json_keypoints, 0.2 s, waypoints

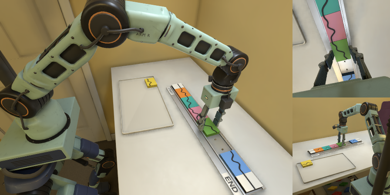R 641 -90 43, 0 0 -100, 100 5 0, 57. Base. Camera 324 -435 526, 14 76 -64, 98 -21 -4
{"arm": {"points": [640.4, -90.0, 162.7, 602.6, -91.9, 42.5, 679.3, -88.0, 42.9]}, "base": [0.0, 0.0, 0.000]}

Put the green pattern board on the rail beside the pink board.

{"arm": {"points": [640.3, -90.1, 159.0, 607.5, -91.6, 38.9, 674.4, -88.2, 39.2]}, "base": [-0.1, 0.1, 0.000]}
